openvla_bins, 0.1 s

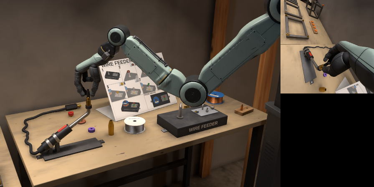R -207 -6 1261, -2 94 34, -95 -12 28, 17, tips 19 38 148, 31 74 150, 8 74 150, -13 48 79. Base. Camera 675, 2 -94 -35

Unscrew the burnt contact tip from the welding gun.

128 128 128 127 158 139 37 128 128 128 128 128 128 128 128 128 128 128 128 128 128 128
